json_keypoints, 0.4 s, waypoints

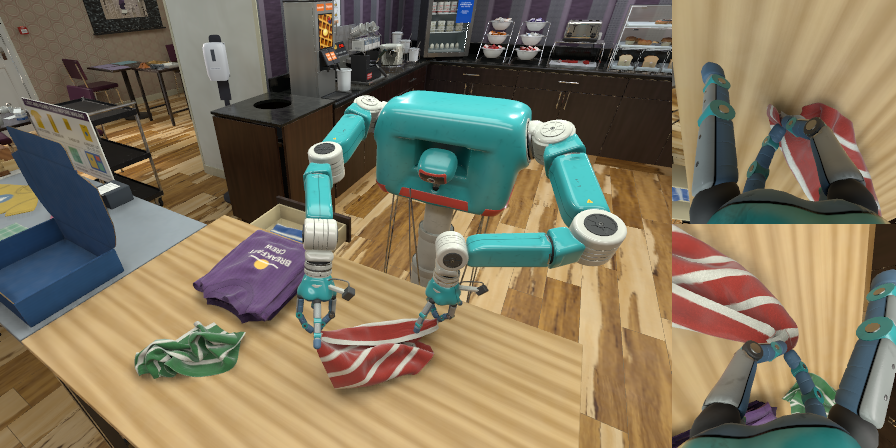R 684 -75 962, 38 14 -91, 56 -82 11, 1, tips 0 -5 122, 96 0 108, 0 9 122, -96 0 109. L 440 139 882, 0 0 -100, 43 90 0, 0, tips 0 6 123, 81 0 120, 0 -6 123, -76 0 121. Base. Camera 1112 249 1590, -71 -44 -55, -51 86 -2
{"right": {"points": [638.2, -91.5, 1071.3, 678.2, -66.8, 960.4, 689.7, -83.8, 962.7], "thumb": [0.0, -5.0, 121.8], "index": [96.1, 0.0, 108.3], "middle": [0.0, 9.0, 122.2], "ring": [-96.2, 0.0, 108.6]}, "left": {"points": [440.3, 139.4, 1001.6, 444.1, 148.3, 881.6, 435.4, 130.2, 881.6], "thumb": [0.0, 5.8, 123.1], "index": [80.8, 0.0, 120.1], "middle": [0.0, -6.4, 123.3], "ring": [-75.8, 0.0, 121.5]}, "base": [0.0, 0.0, 0.000]}

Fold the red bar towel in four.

{"right": {"points": [626.4, -93.0, 1093.5, 664.8, -69.1, 981.9, 674.0, -86.9, 983.1], "thumb": [0.0, 0.3, 118.8], "index": [96.5, 0.0, 108.0], "middle": [0.0, 0.1, 117.7], "ring": [-96.7, 0.0, 108.9]}, "left": {"points": [435.7, 144.3, 1026.7, 439.7, 152.9, 906.6, 429.9, 135.5, 906.7], "thumb": [0.0, -18.6, 104.9], "index": [85.1, 0.0, 117.0], "middle": [0.0, 27.7, 94.0], "ring": [-75.5, 0.0, 121.4]}}
